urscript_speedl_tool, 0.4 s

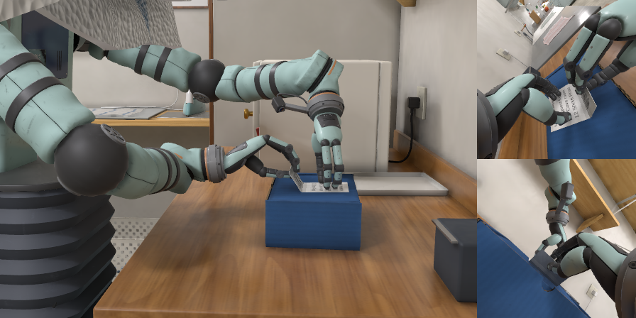R 91 197 1025, 87 50 -5, 50 -87 -2, 2, tips 12 33 103, 18 48 105, 3 47 105. L 148 211 1014, 1 100 -3, -14 3 99, 36, tips 13 -15 104, 18 -64 105, 4 -64 105. Base. Camera 298, 0 17 99, 100 0 0

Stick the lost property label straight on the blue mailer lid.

speedl(in_tool([0.000, 0.000, 0.000, 0.00, 0.00, 0.00]), a=5) # right
rq_move(159) # right
set_thumb([0.000, -0.039, 0.002]) # right
set_index([0.000, 0.011, 0.000]) # right
set_middle([0.000, 0.012, 0.000]) # right
speedl(in_tool([0.000, 0.000, 0.000, 0.00, 0.00, 0.00]), a=5) # left
rq_move(142) # left
set_thumb([0.000, 0.000, 0.000]) # left
set_index([0.000, 0.000, 0.000]) # left
set_middle([0.000, 0.000, 0.000]) # left
set_base([0.000, 0.000, 0.000])
